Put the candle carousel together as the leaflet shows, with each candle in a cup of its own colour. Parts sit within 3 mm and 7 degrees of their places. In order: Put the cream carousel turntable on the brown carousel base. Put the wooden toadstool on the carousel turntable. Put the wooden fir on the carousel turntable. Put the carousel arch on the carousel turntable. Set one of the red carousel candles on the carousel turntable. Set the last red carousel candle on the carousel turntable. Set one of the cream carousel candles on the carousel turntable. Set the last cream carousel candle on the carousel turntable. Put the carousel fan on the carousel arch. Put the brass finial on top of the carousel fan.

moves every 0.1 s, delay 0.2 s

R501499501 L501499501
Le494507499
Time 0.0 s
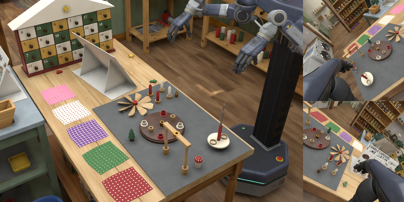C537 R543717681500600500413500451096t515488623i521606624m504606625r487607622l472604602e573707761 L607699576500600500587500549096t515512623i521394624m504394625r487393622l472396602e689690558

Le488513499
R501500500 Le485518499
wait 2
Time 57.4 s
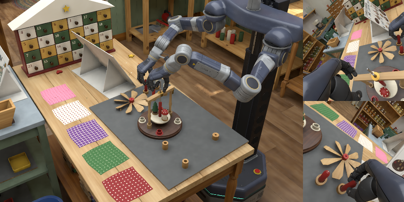C537 R494770653500600500412500452008t515533625i525557627m506556625r490540565l479539558e539723740 L512727571502600501596499472037t515479625i523428625m506428625r490460566l478461559e604706541

R510477459500503500500t503513496m500494497r500500497l500500498e469491462 L507500491499485501500
R516477460500504501500t504514496l500500498e471489459 L506510495499490500500
R521477462500505501500r500500497l500500498 L504517498500495500500
R523479462500505501500t504516495i497489496m499494497l500501498 L502512499500498500500
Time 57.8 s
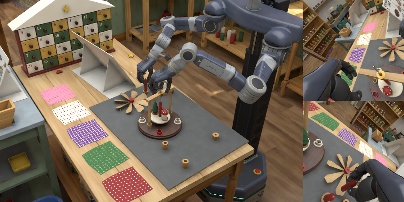C537 R496760636500600500411500454008t514534624i524557626m506557625r490540561l479540555e525718724 L514727567500600500600500496037t515479625i523428625m506428625r490460566l478461559e608706539

R524484462500505500500t503517494i497488496m499493497r500501497l500501498 L502504500
R525493462500504500500t504518494l500501498e487494450
R526501464500503501500i497487495r500501498l500501498e492497452
R522507471e496501463
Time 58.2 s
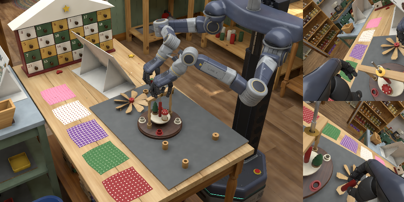C537 R506752619499600500408500461008t514534624i524557626m506556625r490541558l478541553e517715703 L515732566500600500600500499037t515479625i523428625m506428625r490460566l478461559e609708539

R517510480r499501499e499503475
R509506490
R503501498499500500500
Rr500501499
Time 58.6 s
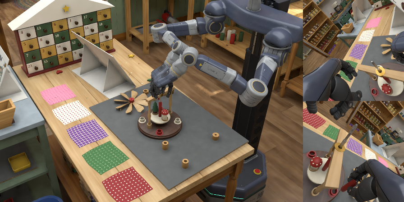C537 R514755607499600500407499463007t514534624i524557626m506556625r490542557l478542551e516715691 L515732566500600500600500498037t515479625i523428625m506428625r490460566l478461559e609708539

hold
hold
hold
hold
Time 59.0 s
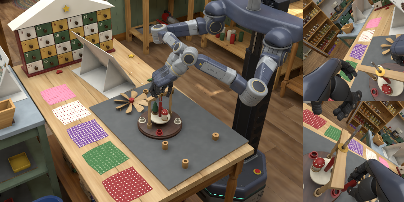C537 R514756607499600500407499463007t514534624i524557626m506556625r490543556l478542551e516716691 L515731566500600500600500498037t515479625i523428625m506428625r490460566l478461559e609708539

L500500501
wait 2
L501499500500499500500
hold
R501505501499500500500
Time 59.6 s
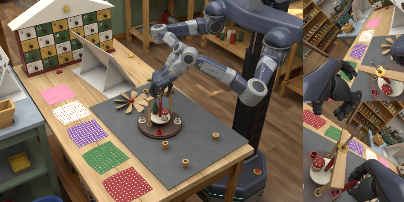C537 R514756607499600500407499463007t514534624i524557626m506556625r490543556l478542551e516716691 L515732566500600500600500499037t515479625i523428625m506428625r490460566l478461559e608708539

R502516502497500500500
R502521503496500501500
R502519503496499501500
R502516501e503508507
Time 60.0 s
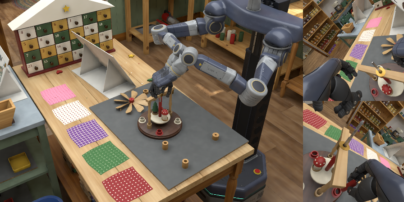C537 R515760607499600497407498463007t514534624i524557626m506556625r490543556l478542551e517720694 L515732566500600500600500499037t515479625i523428625m506428625r490460566l478461559e608708539

R501514501t505518494i497486494e502505502
R501514500e502506501
R501514500e502507501
R500511501
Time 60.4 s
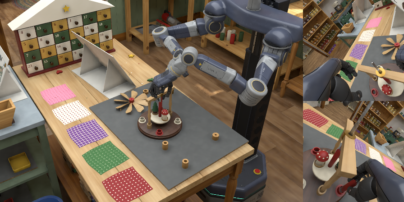C537 R515768608498600494407496463007t514534624i524556626m506556625r490543556l478542551e518723696 L515732566500600500600500499037t515479625i523428625m506428625r490460566l478461559e608708539

hold
hold
hold
Rt504514496i497489496m500496498
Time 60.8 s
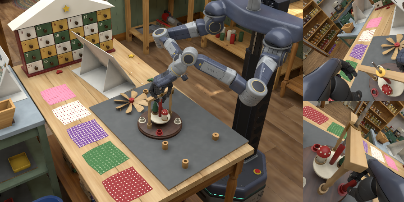C537 R515771608498600494407496463007t515534624i524556626m506556625r490543556l478542551e519725697 L515731566500600500600500499037t515479625i523428625m506428625r490460566l478461559e608708539

R501499500500501500500t501505499i499496499m500499500 L501500501500501500500
Rt500499500i500501500m500501500
Rt500498500i500502500m500502500
Rt500497500i500503500m500503500
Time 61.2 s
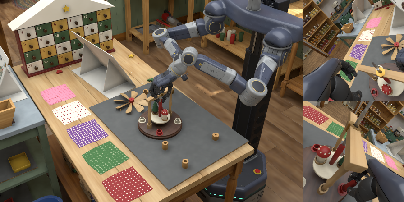C537 R515771607498600494407496464009t515533625i524557626m506556625r490543556l478542551e519725696 L515732566500600500600500498037t515479625i523428625m506428625r490460566l478461559e608709539

R501497501t500496500i500504500m500505500
R501485501t500489499i500513499m500513500r500500503l501498502
R501472501500499500500i499513499m500513500r500499504l501497503 L499498501
R500466505500498500500t501493500i499510499r500498507l500499504e495483504 L487492504
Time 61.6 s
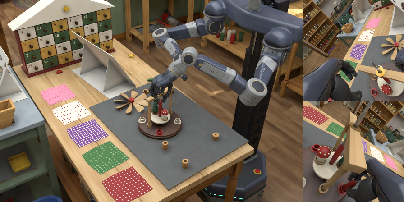C537 R515769608498600494407496463020t514528625i524563626m506562625r490542556l478541551e518724696 L514732566500600500600500498037t515479625i523428625m506428625r490460566l478461559e608709539

R498466513500496500500r500499504l500499503e496481513 L473488510
R495472527501492500500m501501500r500500504l500500502e500485533 L464493521
R492480540501488500500t500501500r500500502l500500502e508491551 L462501532
R491485546501486500500r500500502e516495561 L468511539
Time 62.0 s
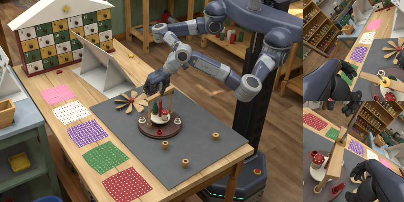C537 R514755614498600495410496457037t515521625i523573625m506572625r490541563l478539556e517717704 L504729571501600501600499498037t515479625i523428625m506428625r490460566l478461559e599704545

R492488548502485500500i500499500r500500502l501500502e523495562 L476519542
R492488547502484500500r500500502l501500502 L483524543500499501500
R492489546501484500500 L489525544e484508522
R492489546501485500500r500499501l500500502 L497526545e488508518
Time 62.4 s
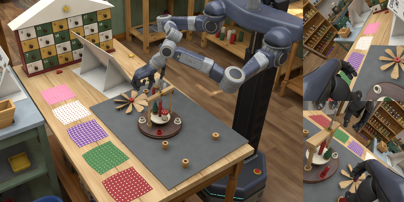C537 R510749635499600497422497437036t515521625i523572625m507572625r490541565l479539558e528714731 L492736589501600500600499499037t515479625i523428625m506428625r490460566l478461559e587705558

R492489547502485500500 L505526545
R493491547502486500500 L514525544
R494495547502487500500 L521524542
R497501546502489500500 L524524541
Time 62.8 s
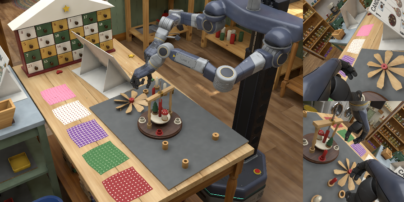C537 R506745653500600498436498423036t515521625i523572625m507572625r490540566l479539560e541714746 L492747607501600500600499499037t515479625i523428625m506428625r490460566l478461559e584708563

R500507544501492500500e537510517 L524524541e497512509
R502511536 L521524542e494510515
R504511526501498500500 L516523542e492510520
R503506513 L511520536
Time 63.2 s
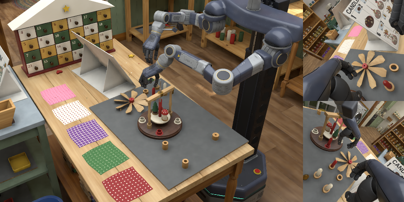C537 R505747675500600499448499415036t515521625i523572625m507572625r490540566l479539560e562720757 L503759628500600500600500499037t515479625i523428625m506428625r490460566l478461559e582716569

L507515526
R501500499 L504508513
hold
hold
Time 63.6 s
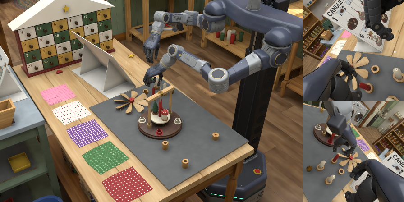C537 R506749679500600500449500414036t515521625i523572625m507572625r490540566l479539560e565721758 L506766640500600500600500499037t515479625i523428625m506428625r490460566l478461559e580719576

hold
hold
hold
R501499500 L501510499500501501500t500494500i500504500m501505500
L500521498
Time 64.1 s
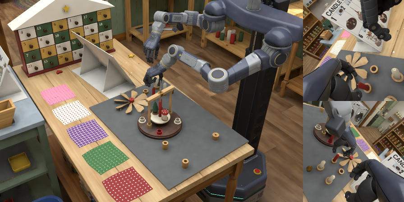C537 R506749678500600500449500414036t515521625i523572625m507572625r490540566l479539560e565721758 L506766640500600500600500499037t515479625i523428625m506428625r490460566l478461559e580719576

L501524499t500494500i500504500m500505500
L501521500t500494500i500504500m500505500
L501512500t500495500i500504500m500505500e500502502
L501503500t500495500i500504500m500505500
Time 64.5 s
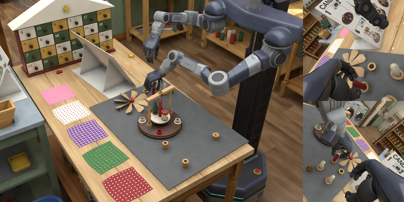C537 R506749678500600500449500414036t515521625i523572625m507572625r490540566l479539560e565721758 L506776640500600500600500498025t515473625i523433625m506434625r490460566l478461559e581724576

Lt500495500i500504500m500505500
Lt500495500i500504500m500505500
Lt500495500i500504500m500505500
L502497499t500499500i500505500m500501500
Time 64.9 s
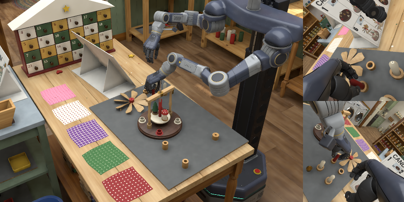C537 R506749679500600500449500414036t515521625i523572625m507572625r490540566l479539560e565721758 L506777640500600500600500498014t515467625i523438625m506440625r490460566l478461559e581723576

L503485499i500505500
L508473499t500496499i500501500m500502499
L523472496t501488497i500502499m500505498r500500499
L537477491500499500500t501483495i499504498m499507497r500500497l501500497
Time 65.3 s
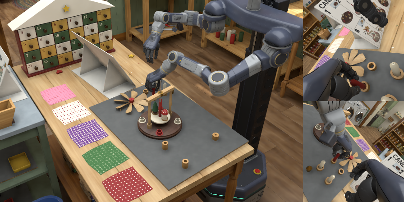C537 R506749679500600500449500414036t515521625i523572625m507572625r490540566l479539560e565721758 L507771640499600500600501498012t515467625i524441626m507440626r490460566l478461559e581721575

L543482483499498500500t501484495i499506498m499508497e514497472
L544487475499496499500t501484494i499507497m499509496r500500497e518497469
L543491469500495499500t501483494i498509497r500500497l501499497e524502467
L542493466500495499500t501482493m500509496e528504467
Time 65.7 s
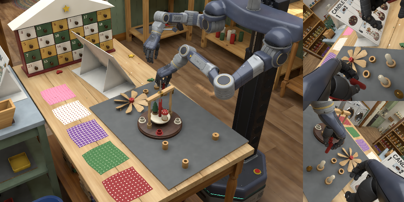C537 R506749678500600500449500414036t515521625i523572625m507572625r490540566l479539560e565721758 L524763632499600500600501502009t516464625i524440626m506442625r490460563l479461557e587720562

L541493464500495499500t501483494r500500497e530503469
L539492463500494499500r500499497l500500498e533502470
L534492460500493499500e536500471
L528491457500493500500i498510496r500499497l500500498e539499473
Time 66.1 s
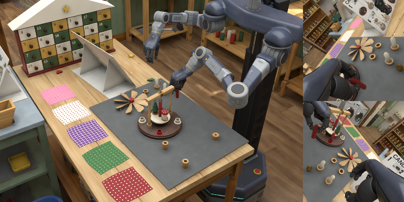C537 R506749678500600500449500414036t515521625i523572625m507572625r490540566l479539560e565721758 L542759616499600500599501510008t516463624i524440626m506442625r490460560l479460554e601722548

L517491452499493500500e540497475
L504490450499493499500
L491490451500493499500r500499499l500499499
L482491453500494500500
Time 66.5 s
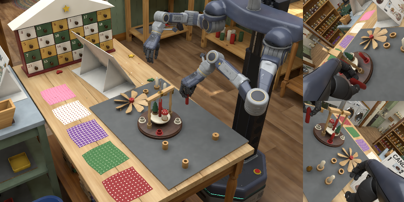C537 R506749678500600500449500414036t515521625i523572625m507572625r490540566l479539560e565721758 L549756598499600500598502519008t516464625i523440625m506442625r490459557l479460552e614721539

L475491456500494500500e508491494
L470491458500494500500r499499499l500499499e499489497
L468492460499495501500e494492500
L466495463499495501500e490494502
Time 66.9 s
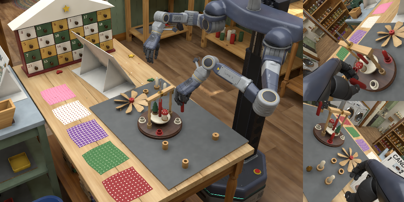C537 R506749678500600500449500414036t515521625i523572625m507572625r490540566l479539560e565721758 L537751576500600500595500530008t516464625i523440625m506442625r490458556l478459551e622718534

L462501470500495501500e482495506
L459507479500496501500e476498510
L464511490e475500512
L473512499
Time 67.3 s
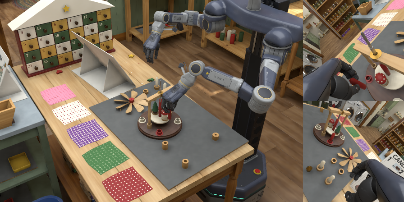C537 R506749678500600500449500414036t515521625i523572625m507572625r490540566l479539560e565721758 L520752562499600500593501536008t516464625i523440625m506442625r490457556l478458551e615715537

L486508502
hold
hold
hold
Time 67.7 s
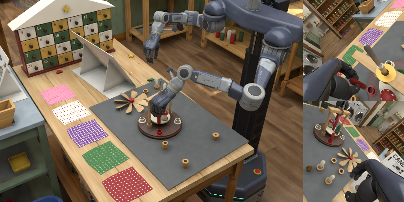C537 R506749679500600500449500414036t515521625i523572625m507572625r490540566l479539560e566721758 L512755562499600499593501537008t516464625i523440625m506442625r490457556l478458551e609716540

L503511500500500501500
L504521501501500502500
L504522501501499502500
L503519500
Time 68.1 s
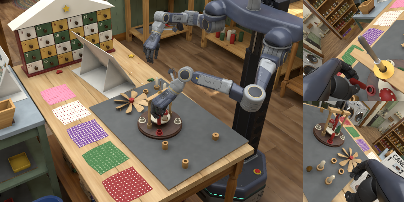C537 R506749679500600500449500414036t515521625i523572625m507572625r490540566l479539560e566721758 L513759562498600500593502537008t516464625i523440625m506442625r490457556l478458551e610717540

L502516500500500501500
L502513500
L502514500e501504501
L501513500
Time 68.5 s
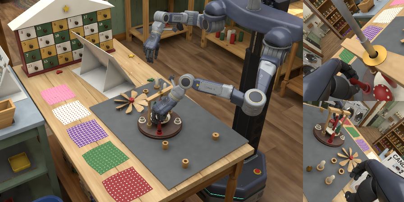C537 R506749678500600500449500414036t515521625i523572625m507572625r490540566l479539560e565721758 L513768562496600500593503537008t516464625i523440625m506442625r490457556l478458551e613724541

L501508500
hold
hold
R508506488 Lt500487496i499508498m500507497
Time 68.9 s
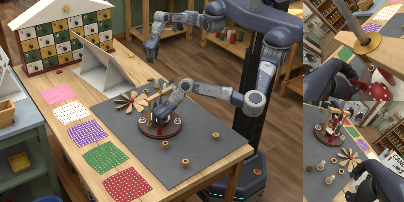C537 R506749678500600500449500414036t515521625i523572625m507572625r490540566l479539560e565721758 L513772562496600500593504537008t516464625i523440625m506442625r490457556l478458551e613725541

R515514475 Lt500496499i500503499m500502499
R519519467 Lt500501500i500499500m500499500
R522521464 L501500499t500502500i499497500m500498500
R524521464e484511488 Lt500503500i499496500m500496500
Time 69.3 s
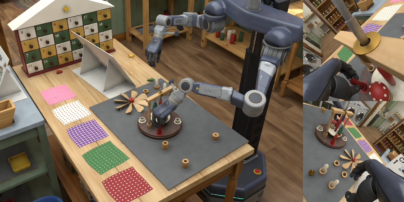C537 R511755669500600500449500414036t515521624i523572625m507572625r490540566l479539560e562724756 L513772562496600500593503537010t515465625i524440625m506441625r490457556l478458551e613725541

R524521466e483511487 L501497500t500504500i500496500m500495500
R521517472 L501485500t500512500i500489500m500488500r500500503l500501504
R517512480 L502473501i500491500r500501504l500501503
R510506489 L509469506i500494500r500502507l501502506
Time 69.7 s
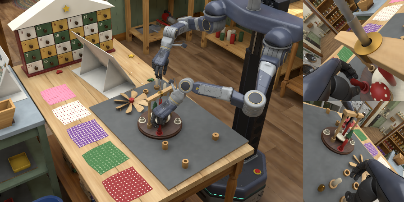C537 R520764654500600500449500414036t515521624i523572625m507572625r490540566l479539560e555729750 L513769562496600500593503537021t515470625i524434625m506435625r490457556l478459551e613724541

L517470512r500501504l500501502e505487493
L528477517500498500500r500499504l500500502e510490492
R501500501 L538486518500495499500r500500502l500500502e513497493
L544495513501492498500r500500502e518504493
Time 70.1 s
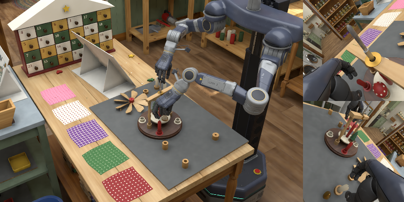C537 R522766652500600500449500414036t515521624i523572625m507572625r490540566l479539560e554731748 L520757567496600500592504539036t515478625i523428625m506428625r490459562l478460556e615719538

L547503507501488497500e519506494
L547508505500487497500r500500502l501500502e518507496
L543511504500488498500e517510498
L529516502500491498500r500501501e512511500
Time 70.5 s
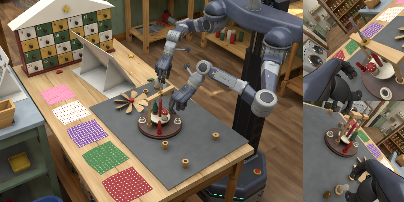C537 R522766652500600500449500414036t515521625i523572625m507572625r490540566l479539560e554731748 L538756571498600500586502551036t515479625i524428625m506428625r490459564l478460558e621721535

L514520501l500501501e508511502
L505514501500498499500r500501500e504507501
hold
hold
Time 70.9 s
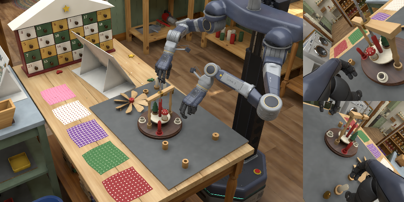C537 R522766652500600500449500414036t515521624i523572625m507572625r490540566l479539560e554731748 L548764571500600500580500560036t515479625i524428625m506428625r490460566l478461560e628726535

L501499500
R501501500t500505500i500496500m500496500
R501511501m500495500
R500521501500499500500t500505500i500496500
R500524501t500505500i500496500m500495500
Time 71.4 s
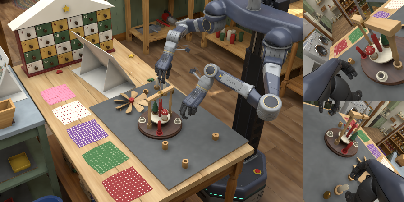C537 R522766652500600500449500414034t515522625i523571625m507571625r490540566l479539560e554731748 L548764571500600500580500560036t515479625i524428625m506428625r490460566l478461560e628726535

R501522501t500505500i500496500m500495500
R501512500i500496500m500495500
R501503500500501500500t500504500i500495500m500495500
Rt500505500i500496500m500495500
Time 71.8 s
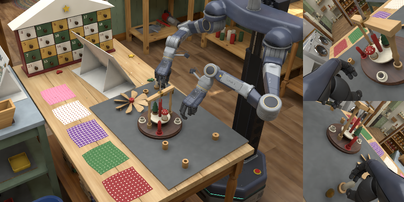C537 R522777652500600500450500414020t515530625i523565625m507564625r490540566l479539560e559736748 L548764571500600500580500560036t515479625i524428625m506428625r490460566l478461560e627726535

Ri500495500m500495500
Rt500505500i500495500m500495500
R501497500t500500499i500495500m499500500
R501485498t500508498i500498499m499497499r500500499l500500499
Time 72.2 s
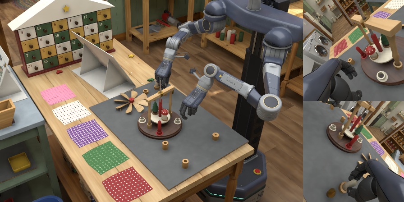C537 R522777652500600500449500414012t515533625i524560626m507559626r490540566l479539560e559736748 L548764571500600500580500560036t515479625i524428625m506428625r490460566l478461560e627726535

R500473494t501514495i499496498m499495497r500500497l500500497
R497472479500499500500t502515496m500494497l501500497e465489484
R494476463t502512496i499495498r500500497e451490470
R487480456500498500500t502513496i499493498m500493497r500500497l501501498e450491461
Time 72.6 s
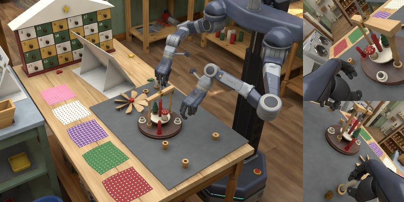C537 R521769649500600500449500414009t515535624i524560625m506558625r490540564l478539558e551733745 L548764571500600500580500560036t515479625i524428625m506428625r490460566l478461560e627726535

R480482456t501513496l501501498e456489459
R476482457499497501500r500500497l500500498e462485458
R475483457499496501500t501515495i498492497m500492497r500500497l500500498e468485459
R475483458499496501500t502517494m500492496l500500498e473485459 L502499501
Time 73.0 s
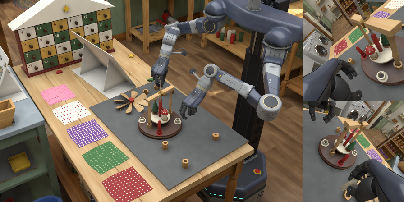C537 R514761630501600500451500413009t515535624i524559625m506558625r490540561l479540555e530728727 L548764571500600500580500560036t515479625i524428625m506428625r490460566l478461560e627726535

R475483458499496501500i498491496r500501497l500501498e477483458
R474485457499496501500i498491497l500501498e481484457
R475488456499497501500e486487457
R479496455499497500500e490491455
